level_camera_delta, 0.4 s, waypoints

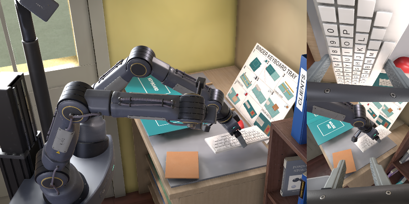R 109 734 1134, 20 61 76, 97 0 -25, 44. L 280 1021 1415, 44 88 15, -33 0 94, 100. Base. Camera 1111, -3 51 86, 100 6 0

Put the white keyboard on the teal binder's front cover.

R500500500500500500500 L405477631500447500490 B500500500
